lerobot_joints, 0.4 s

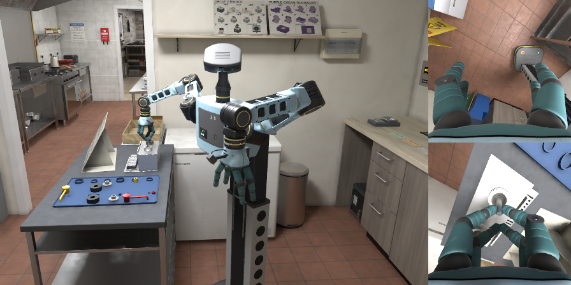R joints 61 131 -89 95 108 -67 -42, 137 -663 189, 1 -1 -100, 100 5 1, 5, tips 19 -11 130, 19 10 131, -19 6 130, -19 -5 130. L joints 20 129 -20 106 -54 84 -90, 345 478 367, 0 0 -100, 0 -100 0, 112, tips 19 66 131, 19 -66 131, -19 -66 131, -19 66 131. Torso joints 832. Base. Camera 916 1228 820, -53 -79 -31, -83 55 1
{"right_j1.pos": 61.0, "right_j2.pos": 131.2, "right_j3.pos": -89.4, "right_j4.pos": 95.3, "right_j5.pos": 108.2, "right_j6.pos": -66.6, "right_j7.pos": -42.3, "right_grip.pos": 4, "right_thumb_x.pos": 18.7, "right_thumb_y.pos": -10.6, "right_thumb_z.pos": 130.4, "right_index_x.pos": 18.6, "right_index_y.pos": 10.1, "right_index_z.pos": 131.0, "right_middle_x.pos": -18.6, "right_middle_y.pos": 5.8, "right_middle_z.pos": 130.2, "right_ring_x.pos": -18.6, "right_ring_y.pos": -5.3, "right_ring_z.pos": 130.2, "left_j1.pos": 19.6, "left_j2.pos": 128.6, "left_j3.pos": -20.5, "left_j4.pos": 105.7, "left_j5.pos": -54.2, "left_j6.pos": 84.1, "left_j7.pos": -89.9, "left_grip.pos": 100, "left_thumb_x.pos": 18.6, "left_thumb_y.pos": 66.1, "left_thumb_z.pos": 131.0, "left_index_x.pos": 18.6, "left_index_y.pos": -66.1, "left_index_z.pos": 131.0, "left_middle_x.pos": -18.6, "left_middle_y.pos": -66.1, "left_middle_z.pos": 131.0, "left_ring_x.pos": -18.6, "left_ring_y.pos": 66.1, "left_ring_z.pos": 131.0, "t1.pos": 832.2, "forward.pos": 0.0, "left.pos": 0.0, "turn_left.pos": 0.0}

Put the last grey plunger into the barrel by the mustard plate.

{"right_j1.pos": 61.0, "right_j2.pos": 131.2, "right_j3.pos": -89.4, "right_j4.pos": 95.3, "right_j5.pos": 108.2, "right_j6.pos": -66.7, "right_j7.pos": -42.3, "right_grip.pos": 14, "right_thumb_x.pos": 18.7, "right_thumb_y.pos": -17.9, "right_thumb_z.pos": 130.9, "right_index_x.pos": 18.6, "right_index_y.pos": 17.1, "right_index_z.pos": 131.1, "right_middle_x.pos": -18.6, "right_middle_y.pos": 14.1, "right_middle_z.pos": 130.6, "right_ring_x.pos": -18.6, "right_ring_y.pos": -13.7, "right_ring_z.pos": 130.6, "left_j1.pos": 19.6, "left_j2.pos": 128.6, "left_j3.pos": -20.5, "left_j4.pos": 105.7, "left_j5.pos": -54.2, "left_j6.pos": 84.1, "left_j7.pos": -89.9, "left_grip.pos": 100, "left_thumb_x.pos": 18.6, "left_thumb_y.pos": 66.1, "left_thumb_z.pos": 131.0, "left_index_x.pos": 18.6, "left_index_y.pos": -66.2, "left_index_z.pos": 131.0, "left_middle_x.pos": -18.6, "left_middle_y.pos": -66.1, "left_middle_z.pos": 131.0, "left_ring_x.pos": -18.6, "left_ring_y.pos": 66.1, "left_ring_z.pos": 131.0, "t1.pos": 832.2, "forward.pos": 0.2, "left.pos": 0.1, "turn_left.pos": 0.0}
